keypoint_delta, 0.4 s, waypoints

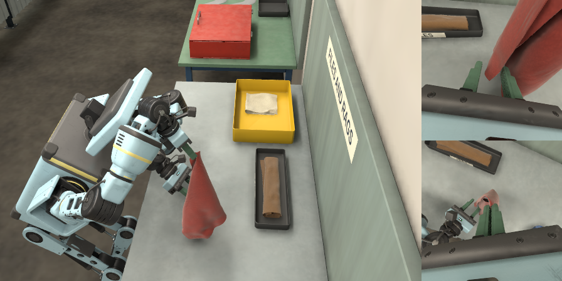R -81 884 957, 47 88 5, 45 -19 -87, 2. L -77 1138 1015, 75 57 -35, -42 0 -91, 36. Base. Camera 1276, -2 65 76, 100 3 0

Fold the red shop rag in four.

R500500500498501504502499496 L505506498500499499501499499 B500500500
